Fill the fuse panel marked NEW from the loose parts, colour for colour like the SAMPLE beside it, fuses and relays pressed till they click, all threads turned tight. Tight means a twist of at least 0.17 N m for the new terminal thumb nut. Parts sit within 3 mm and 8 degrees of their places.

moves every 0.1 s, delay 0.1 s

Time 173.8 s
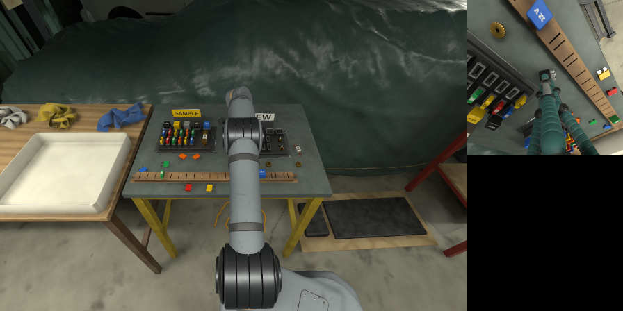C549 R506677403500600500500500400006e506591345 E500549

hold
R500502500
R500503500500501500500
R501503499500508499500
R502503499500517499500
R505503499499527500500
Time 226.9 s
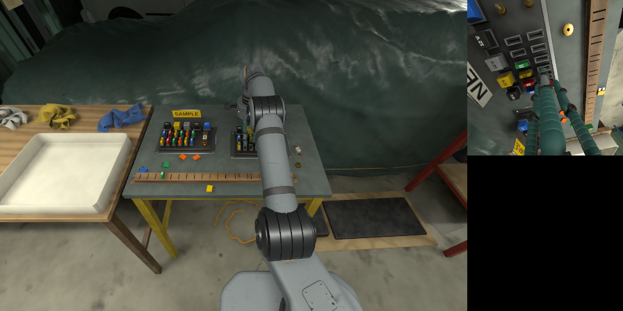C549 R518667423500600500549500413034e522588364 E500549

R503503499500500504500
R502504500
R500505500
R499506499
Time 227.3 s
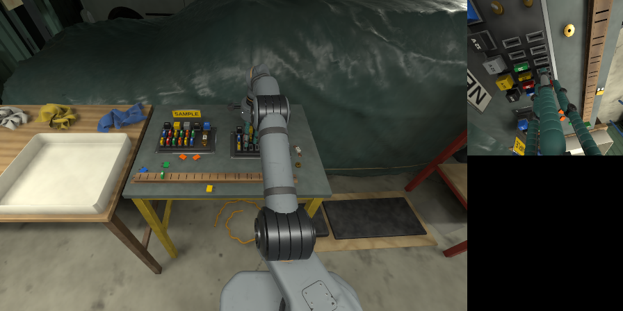C549 R519669422494600500549503413034e524588364 E500549

R500504499
R501502500
hold
R498501500
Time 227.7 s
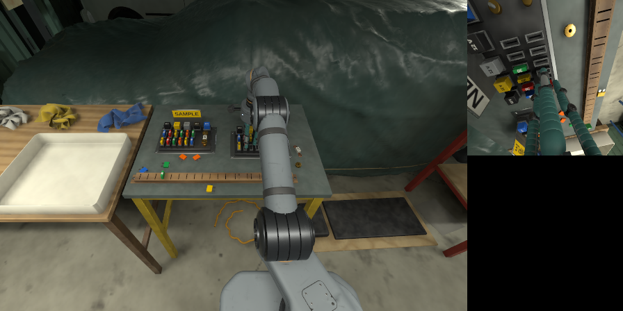C549 R519671422495600500549503413034e524588364 E500549

R498501500
R500502500
R501503500
R500505500
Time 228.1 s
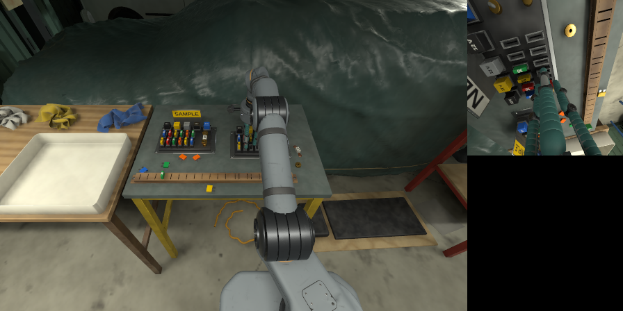C549 R518671422495600500549503413034e523589364 E500549

R500507500
R499508500
R499508500
R499510500
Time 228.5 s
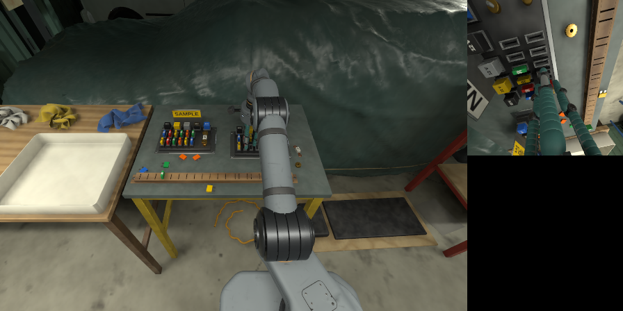C549 R519672423494600500549503413034e524589365 E500549

R499512500
R499514500
R499513500
R499514500
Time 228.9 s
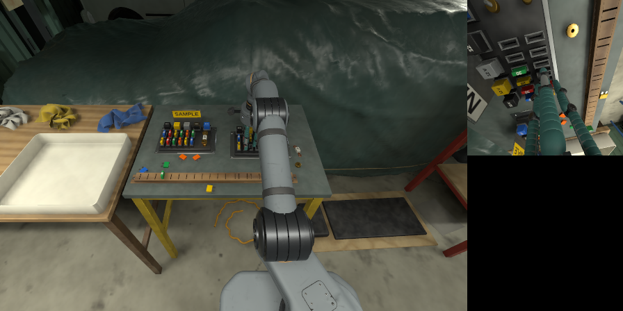C549 R518674423494600501549504413034e523590365 E500549

R499516500
R499518500
R499502502499500499500
R499502501
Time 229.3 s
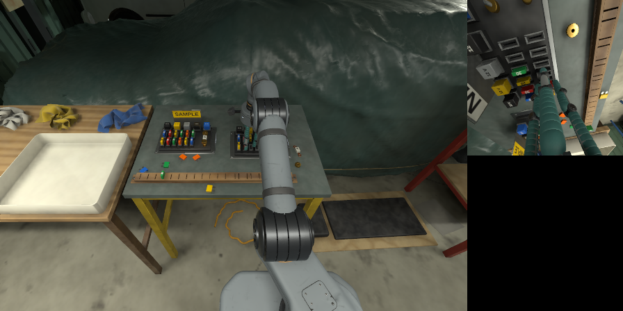C548 R518674424493600501549504413034e523590366 E500549

hold
hold
hold
hold
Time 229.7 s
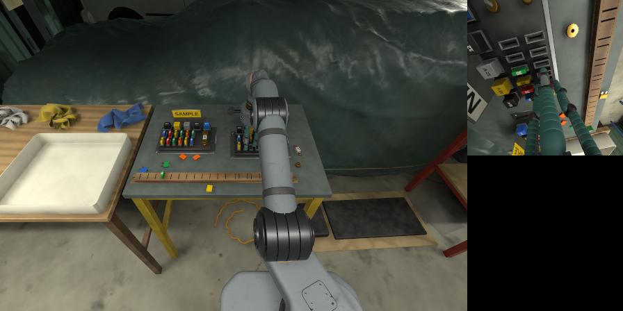C549 R519673423494600500549503413034e523590365 E500549

R500501501
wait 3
R500500500
hold
hold
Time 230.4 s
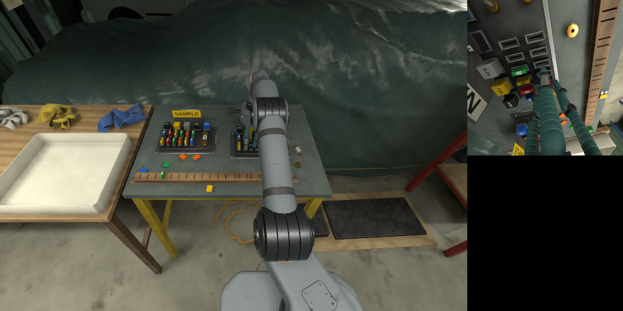C549 R519674422494600500549503413034e524589364 E500549

hold
R500500500500500500510
R500500500500500500507
hold
hold
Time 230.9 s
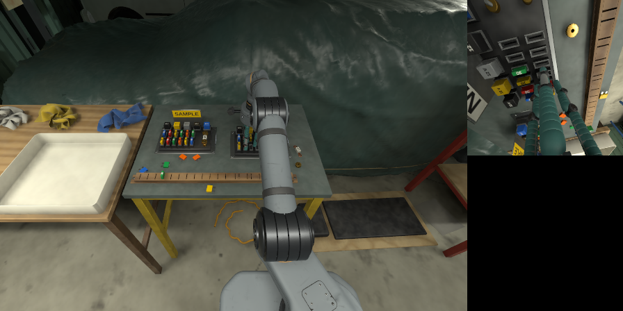C549 R519674422495600500549503413041e523589364 E500549

R500499500
R500493500
R499486500
R494483498
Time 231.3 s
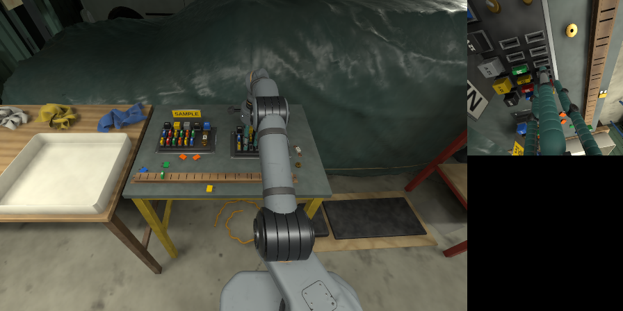C549 R519672422495600500549503413041e524589364 E500549

R486485494
R472491487
R460497482499500499503
R449500477
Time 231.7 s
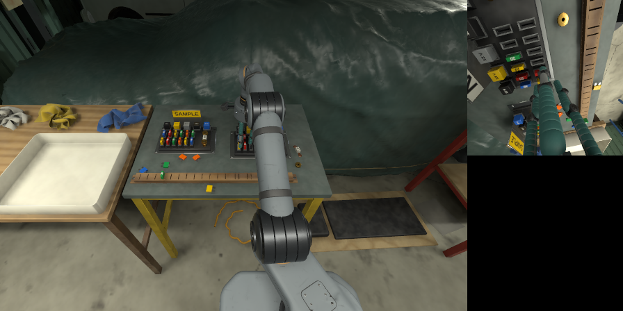C549 R510666419494600500549503413041e519584361 E500549

R445500476500500498500
R445500475
R445499475
R445500475499499499500
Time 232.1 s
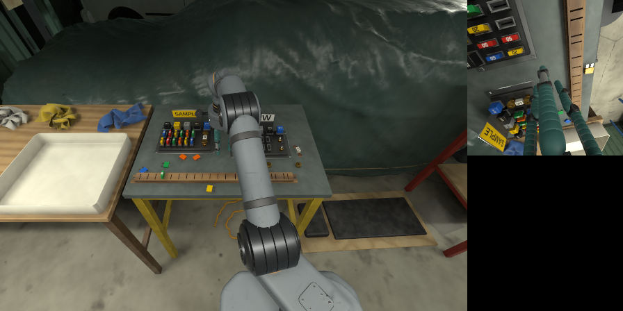C549 R487666409496600500549502413044e504579354 E500549

R444500476
R444500476500500499500
R445500476500500499500
R444500474500499499500
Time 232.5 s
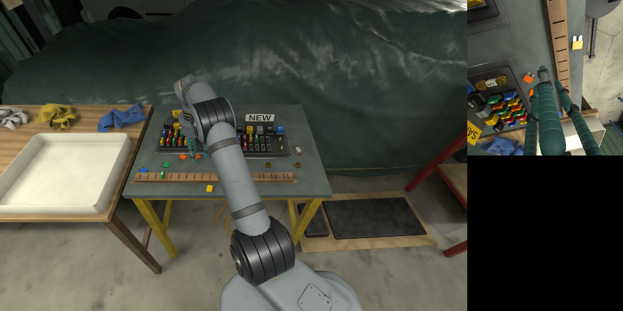C549 R463666398498600500550501413044e489579347 E500549

R445501476500499499500
R448504478500500499500
R454508480
R467509486500500500500
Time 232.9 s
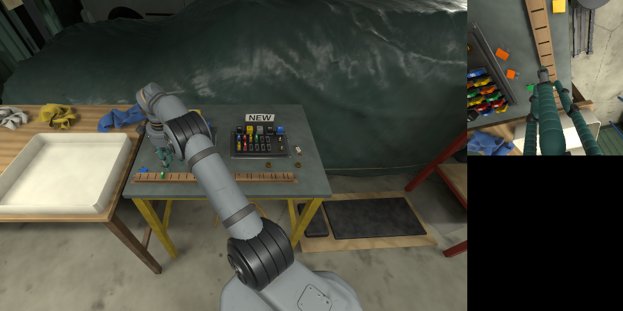C549 R439667388500600500550500413044e475585341 E500549

R481508492
R493505498
hold
R499499500
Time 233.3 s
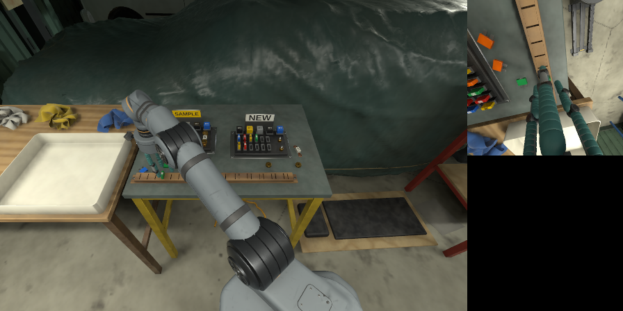C549 R432670385500600500550500413044e469592340 E500549

hold
hold
hold
R500503501501500500500e500504498
R499507500
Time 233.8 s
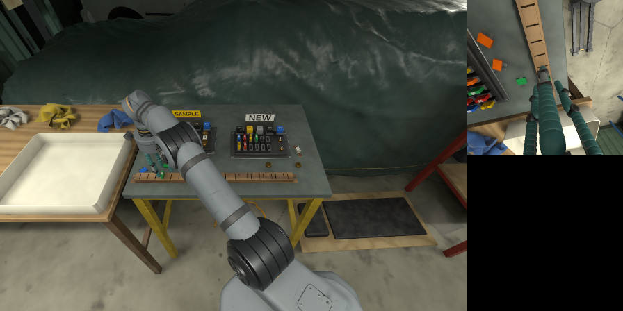C549 R432670385500600500550500413044e469591340 E500549

R499511500502500500500
R499513501
R500512500
R500509500
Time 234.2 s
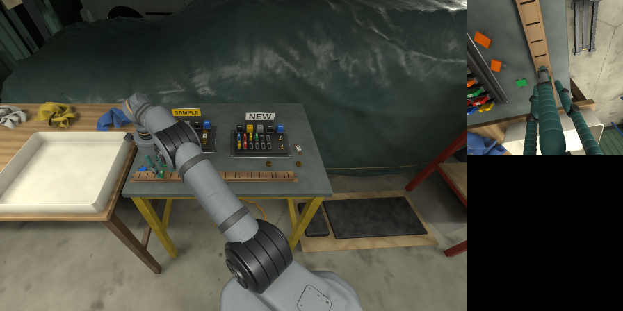C549 R431672385500600502550502413044e468590338 E500549

R500505501
R500503500
hold
R500501500
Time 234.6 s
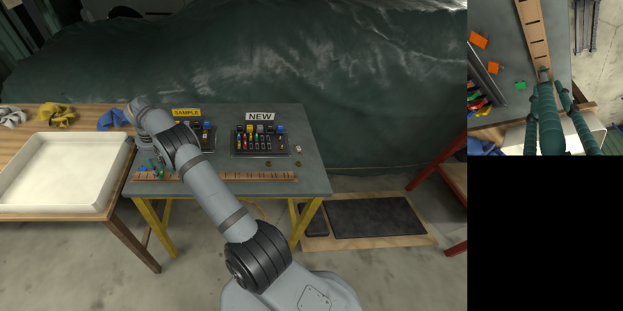C549 R431675385500600502550502413044e468591338 E500549

hold
R500500500500500500489
hold
hold
hold
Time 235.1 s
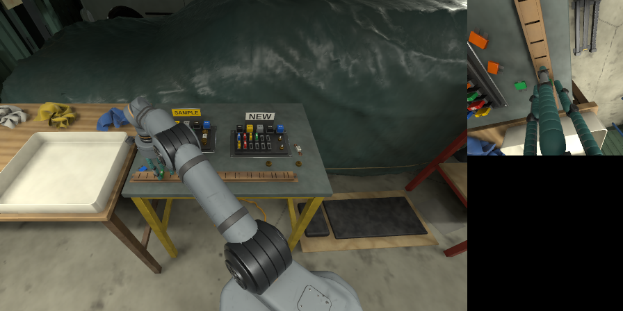C549 R432675385500600502550502413039e468591338 E500549

hold
hold
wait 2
R500490500500500500490
R500478500500500500490
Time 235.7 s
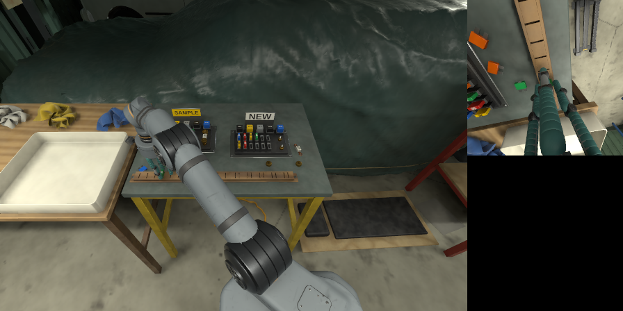C549 R432675385500600502550502413035e468591338 E500549

R504465502500500500490
R511461504500500500500
R525468510
R540483516
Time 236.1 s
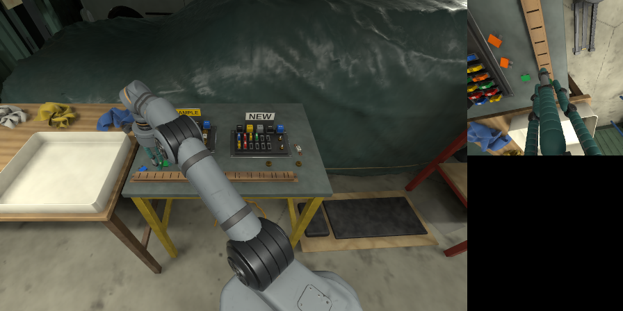C549 R434660387499600503550503414034e470585338 E500549

R551494522499500500500
R556499524
R559500524499500500500
R559499524
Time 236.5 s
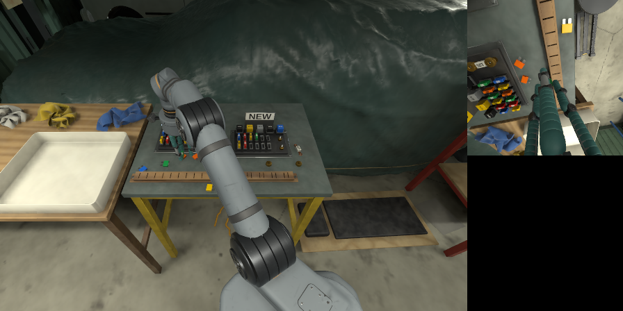C549 R457658396499600502550502414034e483576342 E500549

R558500524
R559500525499500499500
R559500525
R559500525
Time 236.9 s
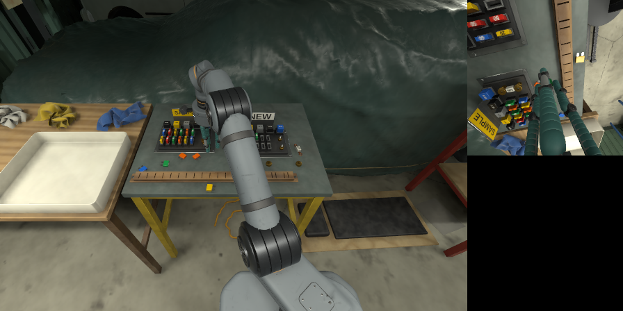C549 R482657406499600501550501414034e498574349 E500549

R558500525
R557500524
R556503524
R552506522
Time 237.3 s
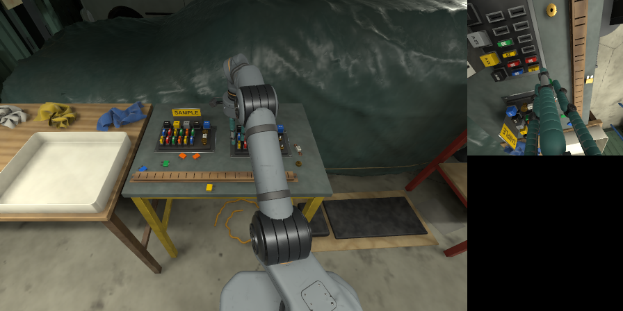C549 R507657416500600500550501414034e514577357 E500549

R541513517500501500500
R526518512
R512516506
R503511502
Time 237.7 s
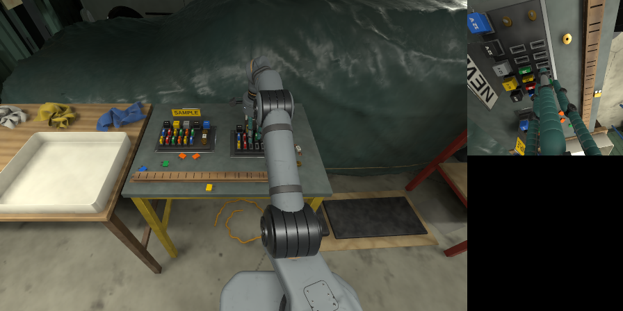C549 R523663423500600500550500413034e525584364 E500549

R500505500
hold
hold
hold
hold
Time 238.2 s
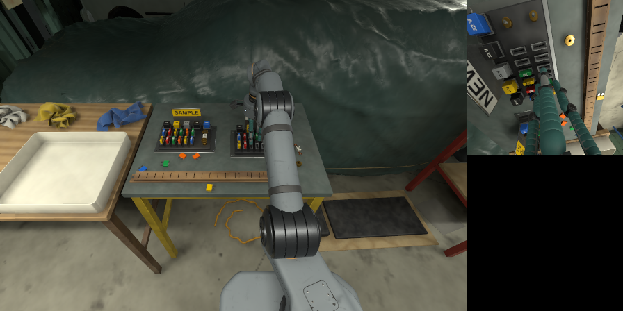C549 R523665423500600501550501413034e526585364 E500549

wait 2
R501501500499500498500
R501502499499500496500
R501504498500500496500
R500505498
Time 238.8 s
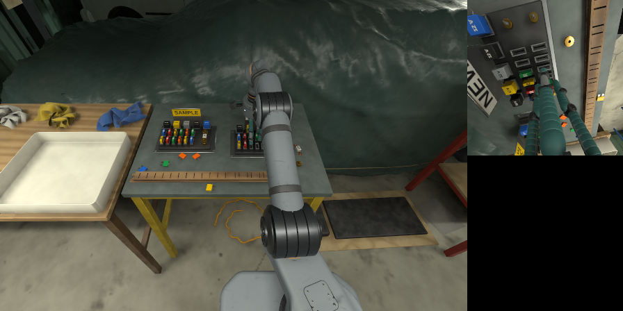C549 R524666423503600500550498413034e525586364 E500549

R500505499
R501505500
R501504500
R501502500
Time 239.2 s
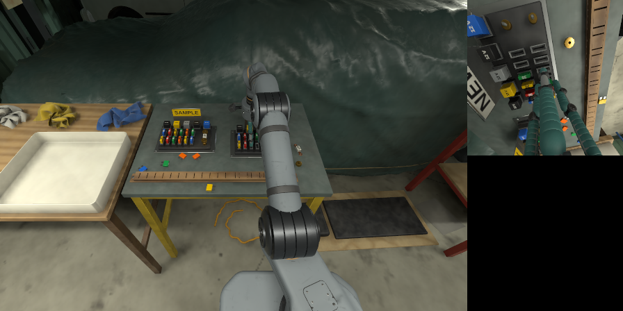C549 R524668422504600500550498413034e524586364 E500549

R500501500
R498501500
R498501500
R500501500
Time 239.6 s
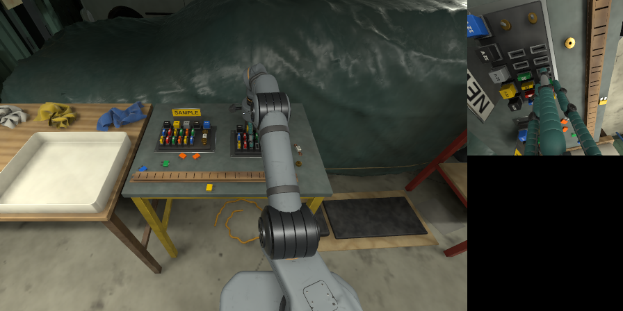C549 R524669422504600500550498413034e524586364 E500549

R502503500
R501504500
R500506500e497506500
R500507500
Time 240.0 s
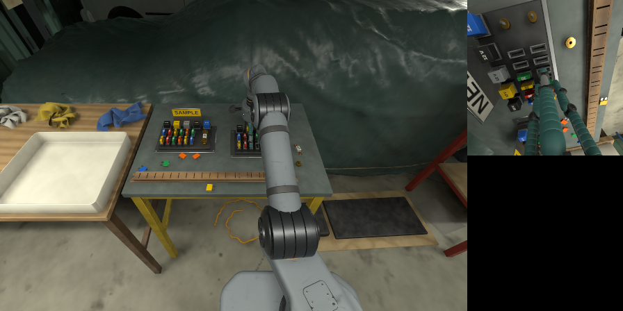C549 R524669423504600500550498413034e524586364 E500549

R500509500
R500509500
R500511500
R500513500
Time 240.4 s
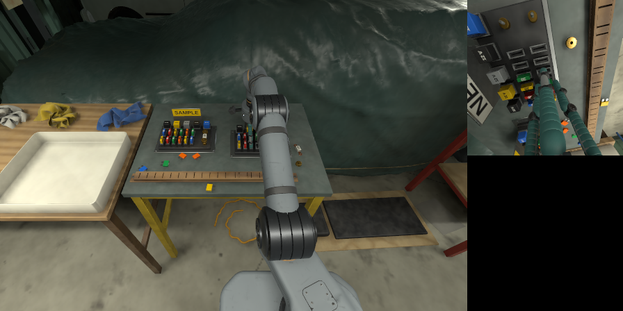C549 R524670423504600501550499413034e523588365 E500549

R500515500
R500517500
R500503503500500500500
R500502501499500499500
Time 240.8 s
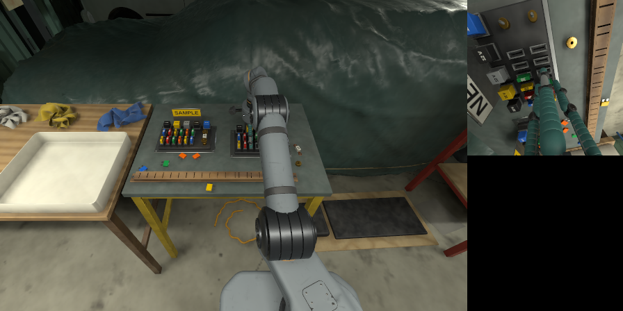C548 R523671424503600502550500413034e523588366 E500549

hold
R500503501
hold
hold
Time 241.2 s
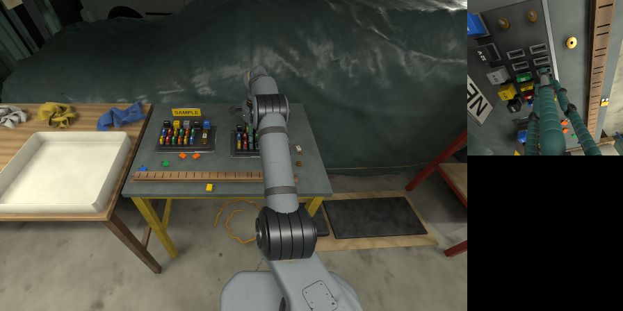C549 R524670423504600501550499413034e523587364 E500549

hold
R500504500499500499500
R500506500
R500508500
R500510500
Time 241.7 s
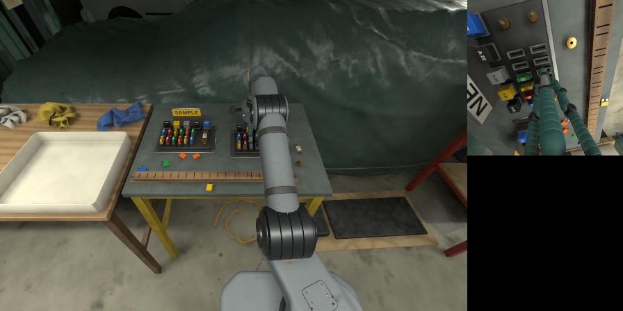C549 R524670423504600500550498413034e523588365 E500549

R500512500
R500514500
R500516500
R500518500
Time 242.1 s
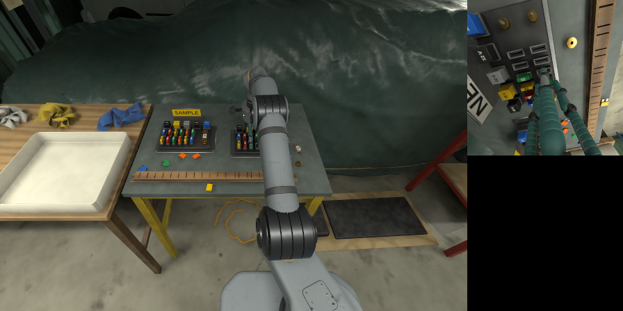C548 R524670424504600501550499413034e523588366 E500549

R500520500
R500521500
R500522500
hold
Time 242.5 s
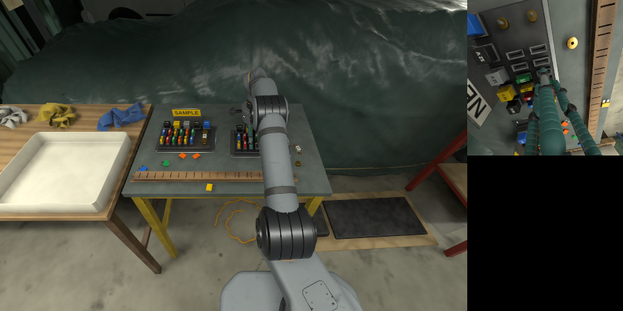C548 R524672423504600501550499413034e523588366 E500549

hold
R500503503500500500500
hold
hold
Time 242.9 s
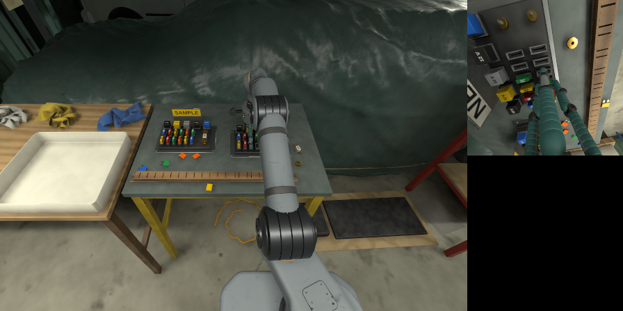C549 R524672423503600501550499413034e524588365 E500549

hold
R500501501500500500500
hold
hold
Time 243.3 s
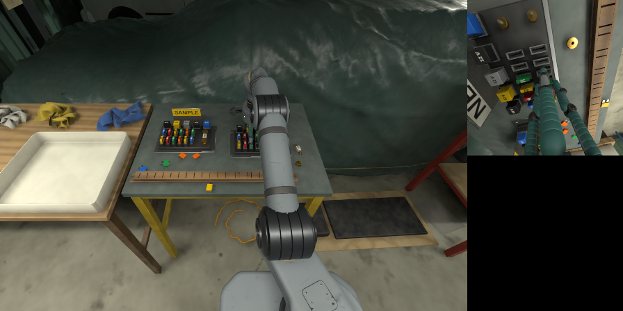C549 R524672423503600501550499413034e524587364 E500549

hold
R500501501500500500510
R500501501500500500507
hold
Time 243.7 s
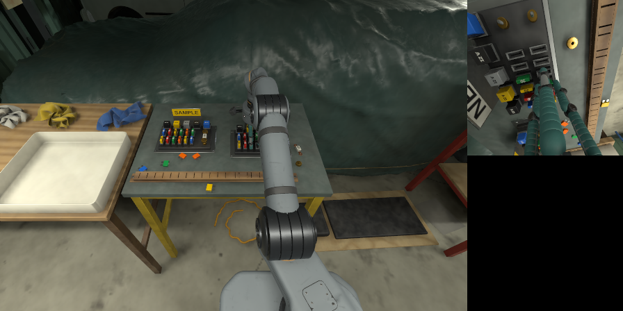C549 R524672423503600501550499413037e524587364 E500549

hold
hold
R500499500499500499500
R500497500
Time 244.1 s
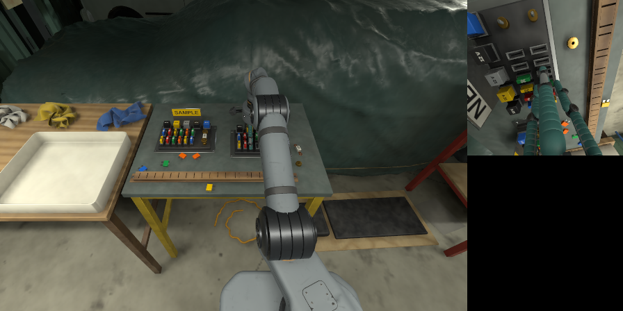C549 R524672423503600500550499413041e524588364 E500549

R499487500500500499500
R500474500
R500473499
R500482500
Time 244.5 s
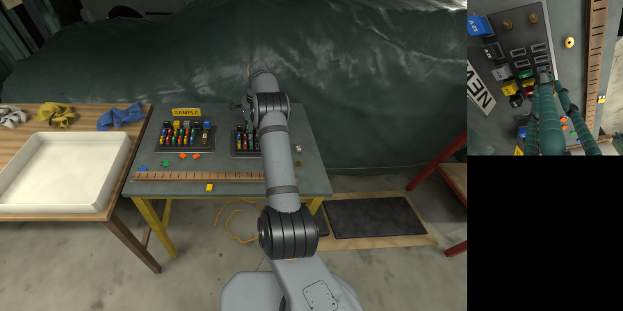C549 R524664423505600501550498413041e524586364 E500549

R500493500
R500498500
hold
hold
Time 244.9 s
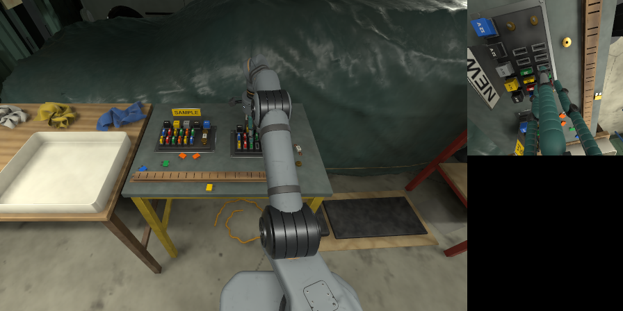C549 R524661422504600500550498413041e524584363 E500549

hold
B500506500
B500520500
B500535500
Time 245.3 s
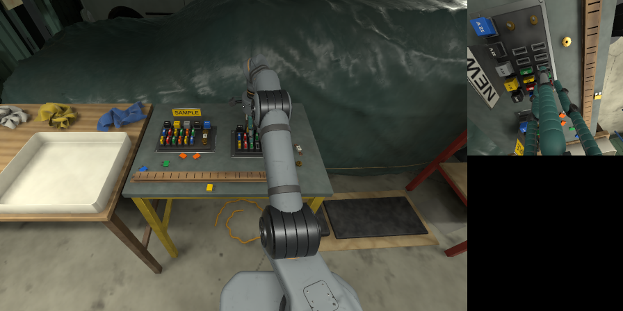C549 R523661422504600500550498413041e524584364 E500549

B500546500
B500549500
B500542500
B500528500
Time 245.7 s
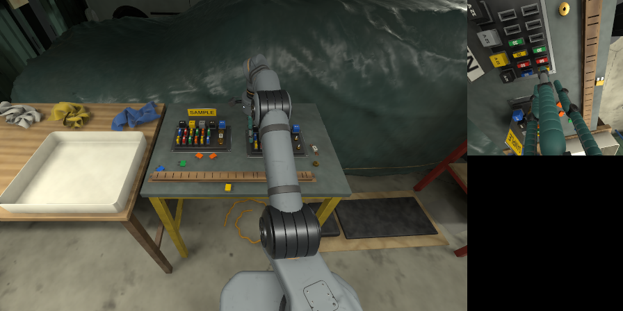C549 R524661422505600500550498413041e527584364 E500549

hold
hold
R502500500500500500503 B500500500
R495501499500502500500
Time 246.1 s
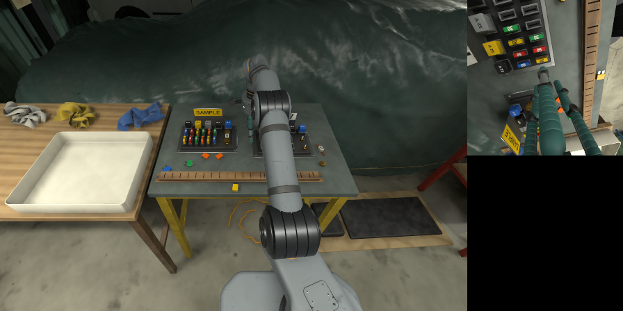C549 R524661422505600500550498413041e523584364 E500549

R483502497500505500500
R470503493500511501500
R463504490501517502500
R452506488501520502500
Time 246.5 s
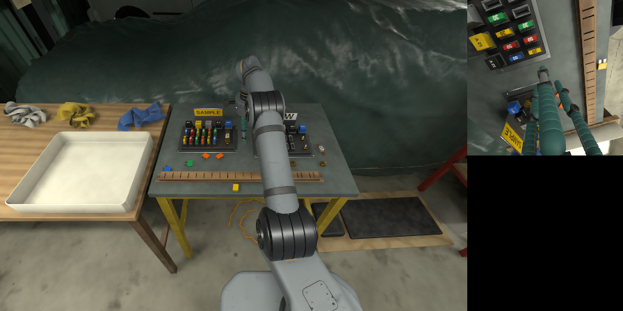C549 R515662420503600500539498408044e520584363 E500549

R445507487501521501500
R447511488500520501500
R455515489500519502500
R469519493500514502500
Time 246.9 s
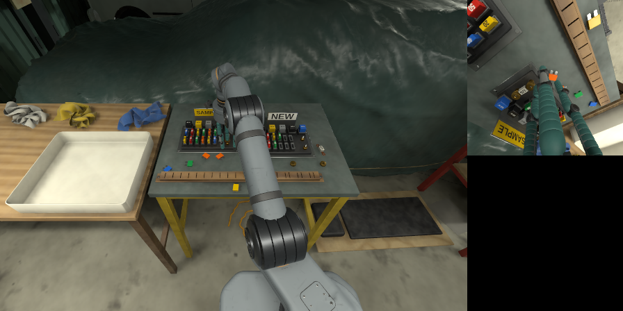C549 R494666416501600500510500401044e507585359 E500549

R481521495500508501500
R492516499
R498511500
R501504501
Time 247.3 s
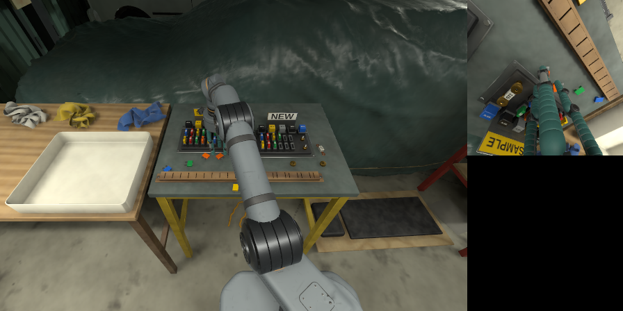C549 R486674414500600499499499400044e501589358 E500549

hold
hold
hold
hold
R500501500500500500464
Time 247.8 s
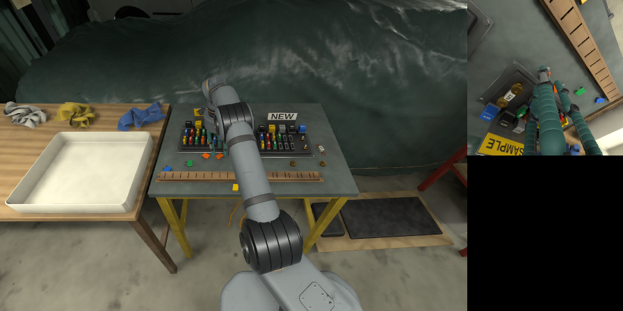C549 R486674414500600500500500400044e501590358 E500549

R500502500
R499504500
R499505500
R499506501
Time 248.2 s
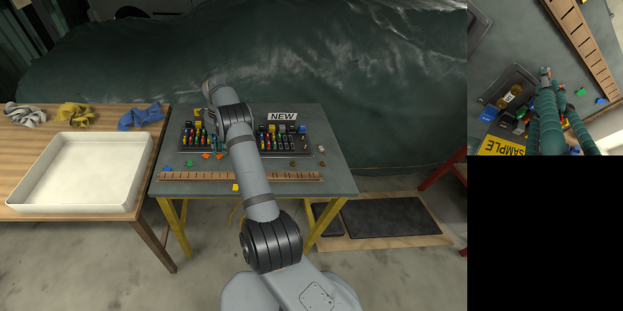C549 R486675414500600500500500400024e501590358 E500549

R500506501
R500505501501500500500
R499505500
R498505500
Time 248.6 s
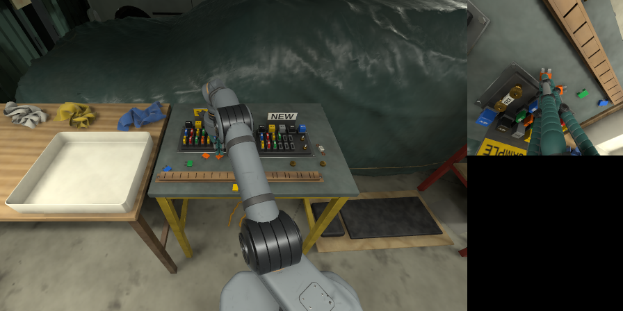C549 R486678414500600500500500400006e500592358 E500549

R500506500
R500505501
R500504500
R500503500500500499500
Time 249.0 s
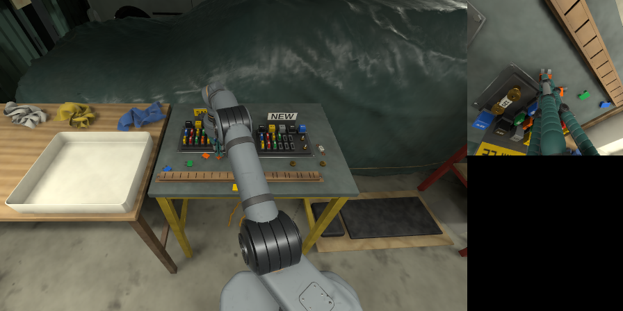C549 R485680414500600500500500400006e500593358 E500549

R500503500
R500502501
R500502500
R500502500
